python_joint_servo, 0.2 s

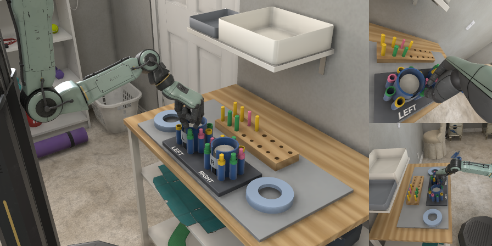R joints -22 -14 117 -28 -75 48, 464 70 148, 3 0 -100, 91 -42 3, 4, tips 19 40 148, 21 72 150, 9 53 76, -13 50 68. Torso joints 775. Base. Camera 259 -1115 857, 13 85 -51, 98 -17 -4
arm.servo_j([-0.388, -0.247, 2.038, -0.487, -1.317, 0.836])
arm.gripper.move(0.004)
arm.move_thumb(0.019, 0.040, 0.148)
arm.move_index(0.021, 0.072, 0.150)
arm.move_middle(0.009, 0.053, 0.076)
arm.move_ring(-0.013, 0.050, 0.068)
torso.move(0.775)
base.move(0.000, 0.000, 0.000)

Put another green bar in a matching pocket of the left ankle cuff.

arm.servo_j([-0.330, -0.156, 2.009, -0.394, -1.307, 0.640])
arm.gripper.move(0.011)
arm.move_thumb(0.019, 0.035, 0.148)
arm.move_index(0.020, 0.078, 0.150)
arm.move_middle(0.009, 0.052, 0.081)
arm.move_ring(-0.013, 0.049, 0.073)
